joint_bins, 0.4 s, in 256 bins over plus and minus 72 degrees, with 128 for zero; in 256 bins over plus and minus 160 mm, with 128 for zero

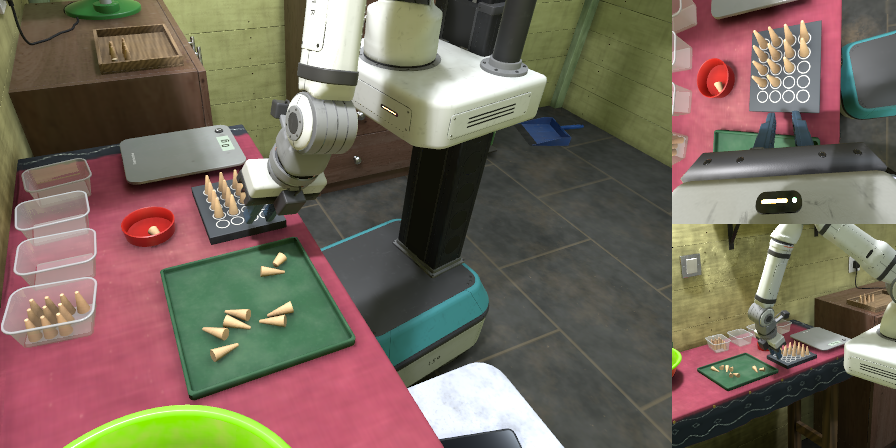R joints -38 47 116 -50 40 -1, 466 175 52, 17 -49 -86, -97 6 -22, 23. Torso joints 486. Base. Camera 715 721 506, -46 -64 -62, -83 56 4

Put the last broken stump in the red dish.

135 124 126 173 110 135 53 128 128 128 128
